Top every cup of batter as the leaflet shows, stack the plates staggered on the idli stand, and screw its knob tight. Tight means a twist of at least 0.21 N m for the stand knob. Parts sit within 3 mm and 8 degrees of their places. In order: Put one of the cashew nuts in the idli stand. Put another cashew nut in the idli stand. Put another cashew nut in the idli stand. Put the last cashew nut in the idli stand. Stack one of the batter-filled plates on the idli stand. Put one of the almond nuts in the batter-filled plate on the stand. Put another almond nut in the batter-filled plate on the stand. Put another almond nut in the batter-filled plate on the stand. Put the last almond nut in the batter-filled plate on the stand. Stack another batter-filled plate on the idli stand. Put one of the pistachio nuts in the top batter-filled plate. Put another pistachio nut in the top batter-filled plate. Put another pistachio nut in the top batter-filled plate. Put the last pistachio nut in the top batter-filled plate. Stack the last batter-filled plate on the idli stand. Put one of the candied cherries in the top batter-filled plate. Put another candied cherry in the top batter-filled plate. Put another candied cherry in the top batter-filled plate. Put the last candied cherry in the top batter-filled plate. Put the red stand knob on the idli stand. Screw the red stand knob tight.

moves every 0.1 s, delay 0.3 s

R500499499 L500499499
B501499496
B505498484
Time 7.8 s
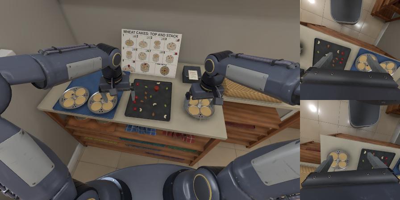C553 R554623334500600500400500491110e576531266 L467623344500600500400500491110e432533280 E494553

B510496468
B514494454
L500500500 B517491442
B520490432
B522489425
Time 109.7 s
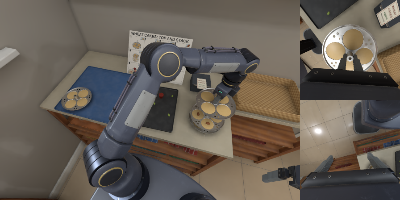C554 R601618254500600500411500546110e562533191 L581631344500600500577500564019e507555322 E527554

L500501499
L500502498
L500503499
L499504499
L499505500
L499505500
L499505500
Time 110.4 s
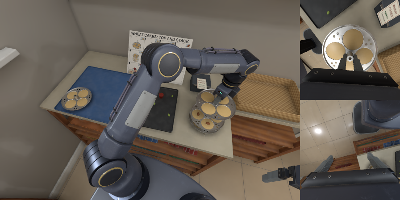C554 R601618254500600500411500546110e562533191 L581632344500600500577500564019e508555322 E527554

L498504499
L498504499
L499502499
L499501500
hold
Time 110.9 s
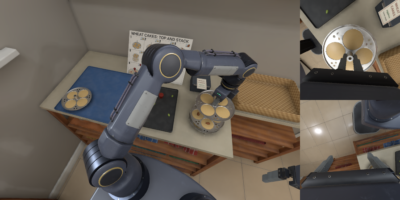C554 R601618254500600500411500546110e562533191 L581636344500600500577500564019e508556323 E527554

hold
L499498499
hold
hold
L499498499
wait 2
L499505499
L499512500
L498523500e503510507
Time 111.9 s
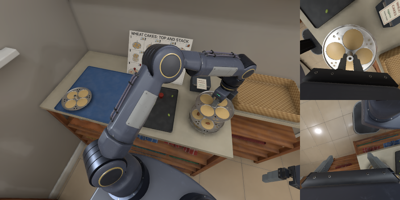C554 R601618254500600500411500546110e562533191 L581637343500600500577500564019e508556323 E527554

L498530500
L498538500
L499527500
L499518499
L499512499500501500519
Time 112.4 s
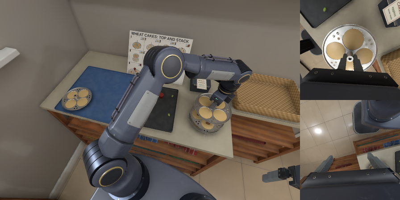C554 R601617254500600500411500546110e562533191 L581645344500600500577500564019e510560325 E527554

L499506500
hold
hold
L499499499
hold
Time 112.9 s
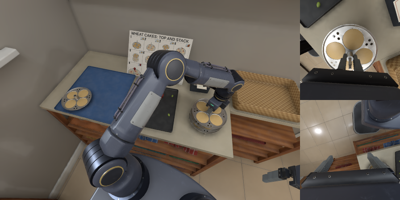C554 R601617254500600500411500546110e562533191 L581655344500600500577500564019e512564327 E527554

hold
hold
L499493500
L499484500
L498470500500498500500
L494460502500497500486
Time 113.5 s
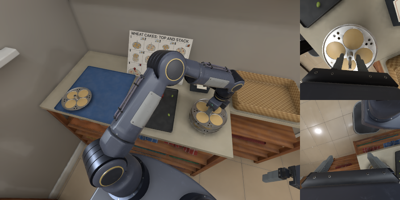C554 R601617254500600500411500546110e562533191 L581655344500600500577500564038e512564327 E527554

L486457507500496500500
L477462514500494500500
L463473523500493500500
L452484531500493500500
L445496535500494500500
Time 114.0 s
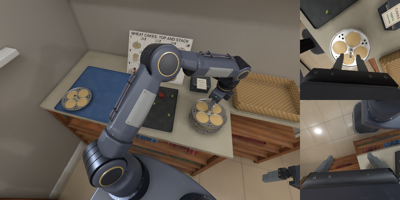C554 R601617254500600500411500546110e562533191 L578638346500600500574500567033e507557325 E527554

L444504535500495500500
L444510535500496500500
L445514534500497500500
L444518535500497501500
L447520534500497500500
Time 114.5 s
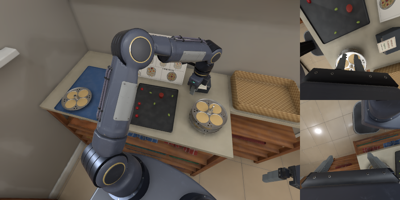C554 R601617254500600500411500546110e562533191 L554634362500600500566500575024e489550328 E527554

L447523534
L448525533500498500500
L450528531
L452532530501498500500
L458533526
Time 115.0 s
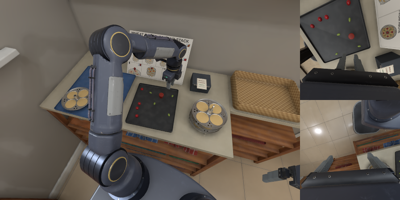C554 R601617254500600500411500546110e562533191 L527644380501600500563500578024e474551333 E527554

L466532522
L476528515
L483524510
L491517505
L495513502
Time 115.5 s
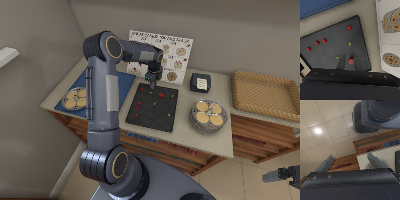C554 R601617254500600500411500546110e563533191 L506661394500600500561500579024e465559341 E527554

L498508500
L499506500
L500503499
hold
hold
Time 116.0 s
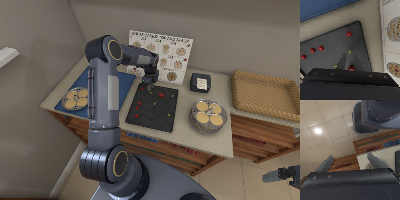C554 R601617254500600500411500546110e562533191 L502668396501600500561499579024e464564344 E527554

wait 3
L500499500
hold
hold
L500500499
hold
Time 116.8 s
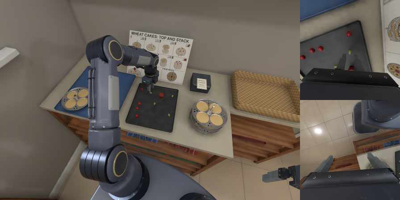C554 R601617254500600500411500546110e562533191 L502669397500600501561499579024e465564345 E527554

L500500499
L500505499
L500512499
L499519499500501500500
L500521499500502500500
L500518499
L500513500
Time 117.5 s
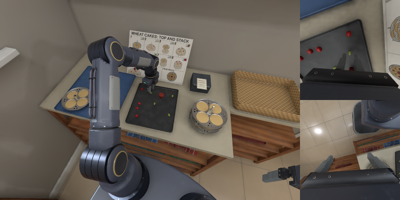C554 R601617254500600500411500546110e562533191 L502673396500600500561499579024e465566346 E527554

L499506500500500500500
hold
hold
L500499499500500500485
hold
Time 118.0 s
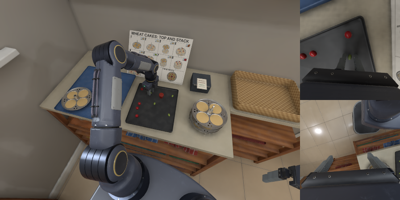C554 R601617254500600500411500546110e562533191 L502680396500600500563500578024e466571348 E527554

hold
hold
hold
L500499499500500500497
hold
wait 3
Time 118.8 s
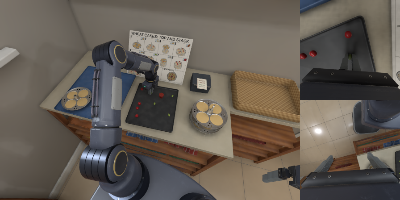C554 R601617254500600500411500546110e562533191 L502680396500600500563500578010e466571348 E527554

L501493499
L504486497500498500500
L514478492500491500500
L524473487500481500500
L536471481500469500500
L544472477500459500500
L552473473500452500500
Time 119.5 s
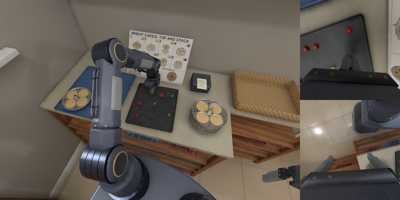C554 R601617254500600500411500546110e563533191 L506674394500600500556500583010e467567346 E527554

L554475471500448500500
L553479470500448500500
L556481469500447500500
L556484469500447500500
L556485468499448500500
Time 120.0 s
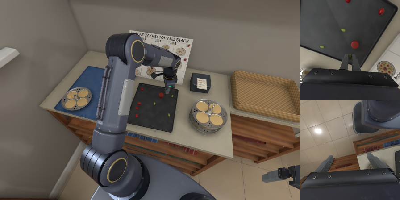C554 R601617254500600500411500546110e562533191 L530660382500600500482500598010e483557337 E527554

L552489469500454499500
L548492470500459499500
L542496473500468500500
L533498477500477500500
L526501481500485499500
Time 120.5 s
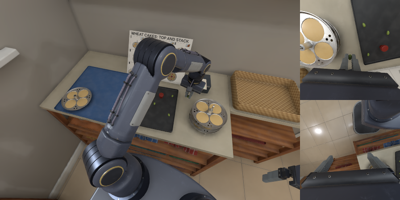C554 R601617254500600500411500546110e562533191 L558653366500600500413500549010e504554324 E527554

L518503485500492499500
L510504490
L506503493
L503502495
L501501497500500500500
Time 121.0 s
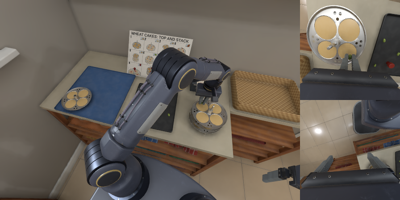C554 R601617254500600500411500546110e562533191 L572654356500600500402500520010e516557317 E527554

L500500498
L499500499
hold
hold
hold
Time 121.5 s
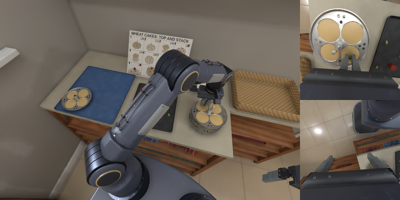C554 R601617254500600500411500546110e562533191 L574655354500600500402500520010e517558315 E527554

hold
L498499500
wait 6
L498503500
L498506500
L499508500500501500500
L499507499500501500510
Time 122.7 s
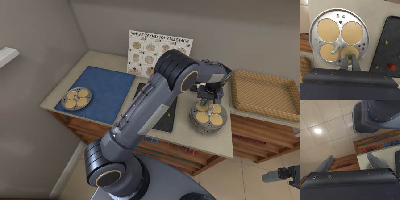C554 R601617254500600500411500546110e562533191 L574655354500600500402500520010e517558316 E527554

L499504499
hold
hold
hold
hold
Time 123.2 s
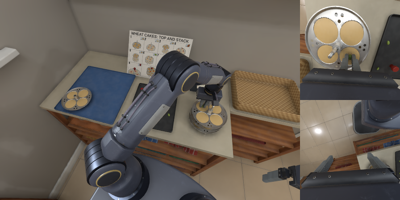C554 R601617254500600500411500546110e562533191 L574658354500600500402500521010e518559316 E527554

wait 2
L497493501
L494487504
L484485514500502500500
L473489525500504500504
L462499535500506500500
L455508542500507500500
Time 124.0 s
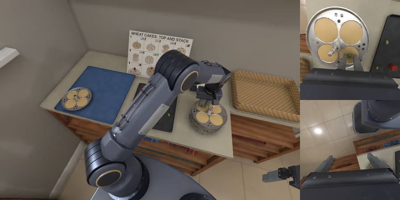C554 R601617254500600500411500546110e562533191 L573656355500600500402500521020e517558316 E527554

L453516544500507500500
L454520543500507500500
L460521536500506500500
L467520529501505500500
L476516521501503500500
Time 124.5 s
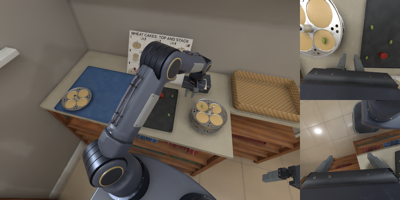C554 R601617254500600500411500546110e562533191 L555657373500600500405500531024e506558326 E527554

L483513515500502500500
L490509509
L494507505
L496504502
L498503501
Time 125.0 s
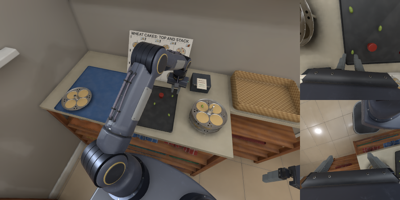C554 R601617254500600500411500546110e562533191 L540666387500600500407500538024e500564336 E527554

hold
hold
hold
hold
hold
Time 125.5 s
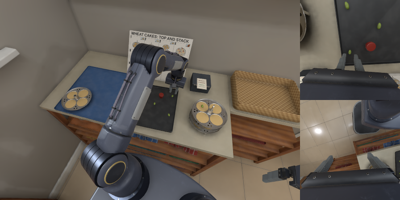C554 R601617254500600500411500546110e562533191 L538669389500600500408500538024e499566337 E527554

L500499499
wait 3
L499506499
L499513499
L499519499500501500500
L500521499
L499518499
L499514500
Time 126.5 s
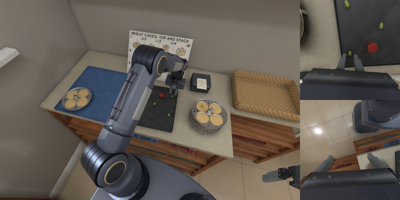C554 R601617254500600500411500546110e562533191 L538673389500600500408500538024e500567338 E527554

L499506500
hold
hold
L500499499500501500485
hold
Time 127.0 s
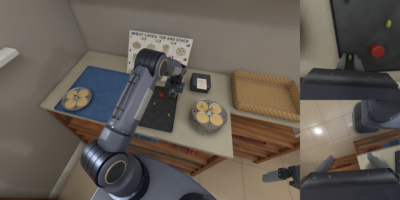C554 R601617254500600500411500546110e562533191 L538680389500600500408500539024e501572340 E527554

hold
hold
hold
L499500500501500499497
hold
L499500500500500500500
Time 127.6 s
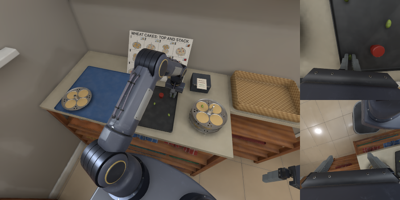C554 R601617254500600500411500546110e562533191 L539680388500600500408500540011e501572340 E527554

hold
hold
L499493499
L500484498
L504470494
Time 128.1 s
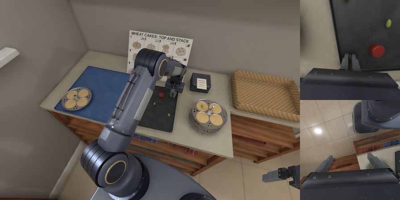C554 R601617254500600500411500546110e562533191 L539680389500600500408500540010e501572340 E527554

L508459489500499500500
L516451482500498500500
L523447474500497500500
L529450468500496500500
L532455464500495500500
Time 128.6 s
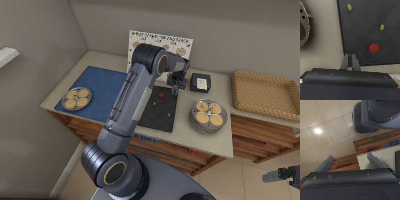C554 R601617254500600500411500546110e562533191 L541667386500600500408500539010e500565336 E527554

L535460459500494500500
L537465457499494500500
L539470456499494500500
L541475454500494500500
L542483451500494500500
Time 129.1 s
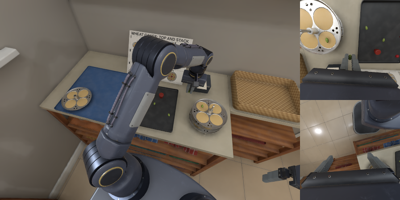C554 R601617254500600500411500546110e562533191 L557644368500600501405500531010e503552322 E527554

L543491451500494500500
L539504456500496500500
L533516461
L524528472499499499500
L515535482
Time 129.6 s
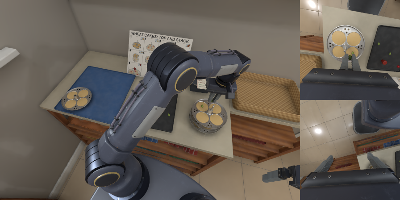C554 R601617254500600500411500546110e562533191 L578635344500600501402499521010e513549309 E527554

L506534492
L501527496
L499517499
L499511500
L499507500
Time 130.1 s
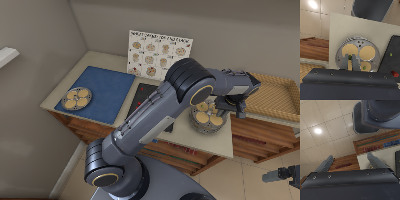C554 R601617254500600500411500546110e562533191 L588650334500600500402500519010e523556305 E527554

L499505500
hold
hold
hold
hold
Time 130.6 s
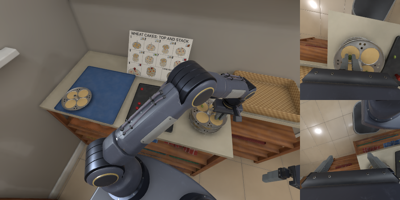C554 R601617254500600500411500546110e562533191 L588655334500600500402500520010e525559305 E527554

hold
L498500500
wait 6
L499502499500501500500
L499505499
L499506499500501500500
L499505499501501500510
L499503500
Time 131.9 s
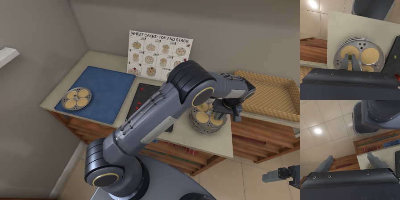C554 R601617254500600500411500546110e562533191 L588655334500600500402500520010e525559305 E527554

hold
hold
hold
hold
hold
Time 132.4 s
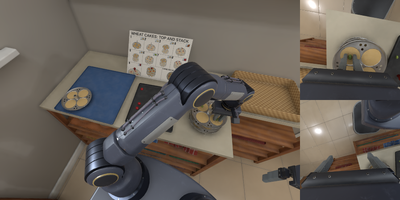C554 R601617254500600500411500546110e562533191 L588658334500600501402500521020e526560305 E527554

hold
L499492497
L497485496
L488479499
L475479506
L459485515
L447493523499500500504
L440501528
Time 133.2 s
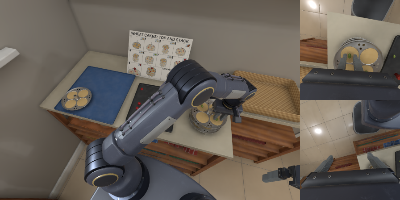C554 R601617254500600500411500546110e562533191 L586653333500600501402500521020e523557305 E527554

L437506531
L437510531
L437512532
L438515532500499500500
L440516532
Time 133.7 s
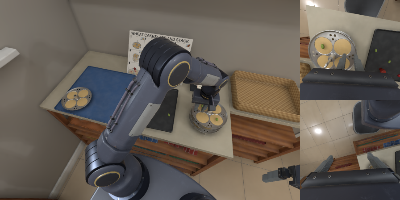C554 R601617254500600500411500546110e562533191 L561651345500600500402500521024e507546311 E527554

L440518532
L442518530
L449518527501499501500
L457517523
L468514517
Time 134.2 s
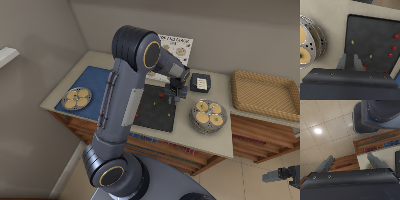C554 R601617254500600500411500546110e562533191 L530658361501600500402501521024e491545321 E527554

L476511512
L486508507
L492506504
L497504502
L498503500
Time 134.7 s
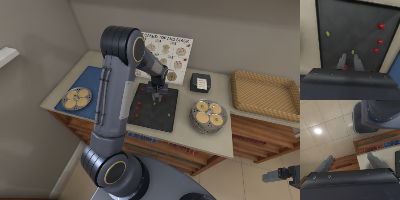C554 R601617254500600500411500546110e562533191 L510667372500600500402500520024e483548329 E527554

hold
hold
hold
L500506499
L500513499
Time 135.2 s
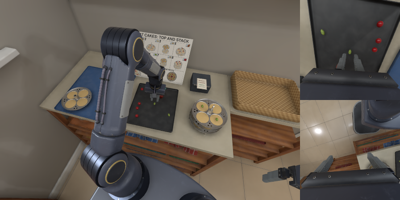C554 R601617254500600500411500546110e562533191 L508669374500600500402500520024e483550331 E527554

L499519499500501500500
L499521499500502499500
L499519499
L500513499500501500500
L500506499
hold
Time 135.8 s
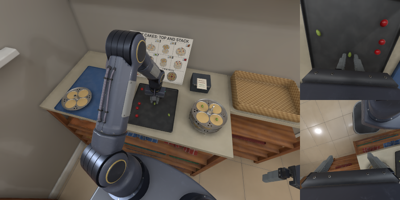C554 R601617254500600500411500546110e562533191 L508676374500600500402500521024e484554334 E527554

hold
L499499500500500500485
hold
hold
hold
hold
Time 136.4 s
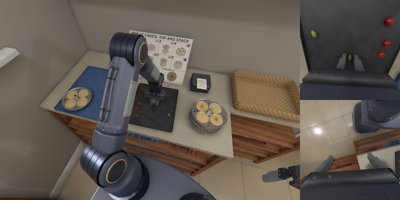C554 R601617254500600500411500546110e562533191 L508680373500600500402500522024e486556336 E527554

hold
L500499499500500500497
hold
hold
hold
hold
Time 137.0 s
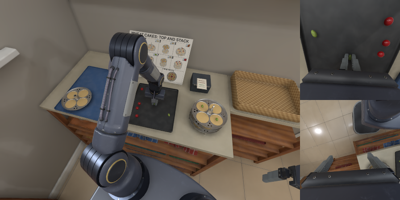C554 R601617254500600500411500546110e562533191 L508680374500600500402500522010e486556336 E527554

hold
L500500500
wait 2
L502494497
L506487494500503500500
L515479488500510500500
L524474481500519500500
L535470473500529500500
L543469467500537500500
